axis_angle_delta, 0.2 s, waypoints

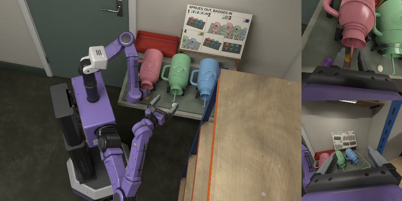R 381 -215 481, 80 59 -7, 59 -78 20, 94. L 388 131 91, 51 52 -68, 84 -47 27, 40. Base. Camera -5 -954 1777, 20 50 -84, 95 -32 4

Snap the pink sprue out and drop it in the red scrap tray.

right position: 0.0 0.0 0.0
left position: 0.0 0.0 0.0; rotation: -0.16 -0.85 -0.50 0.1; gripper: 0.0
base: 0.0 0.0 0.0
